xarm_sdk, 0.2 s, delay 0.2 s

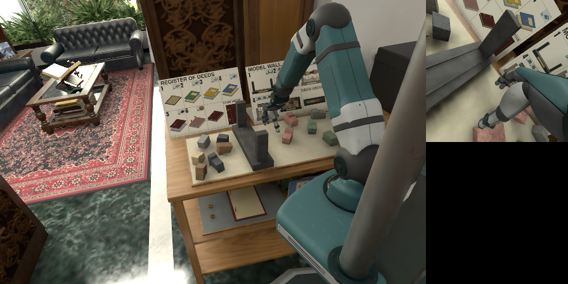R 565 -190 83, -17 -6 -98, 96 -21 -15, 85, tips 15 -4 125, 24 97 126, 6 97 125. Base. Camera -159 495 733, 72 -37 -59, -52 -85 -11
arm.set_servo_cartesian([564.7, -190.1, 83.2, -171.0, 5.4, 78.4])
arm.set_gripper_position(756)
arm.move_thumb(15.0, -3.6, 124.8)
arm.move_index(24.0, 96.6, 125.6)
arm.move_middle(6.4, 96.9, 125.3)
base.move(0.0, 0.0, 0.0)

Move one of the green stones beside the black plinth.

arm.set_servo_cartesian([575.6, -238.2, 92.9, -151.3, 9.4, 115.2])
arm.set_gripper_position(762)
arm.move_thumb(15.0, -4.1, 124.9)
arm.move_index(23.9, 97.0, 125.5)
arm.move_middle(6.3, 97.1, 125.2)
base.move(0.1, 0.0, 0.0)
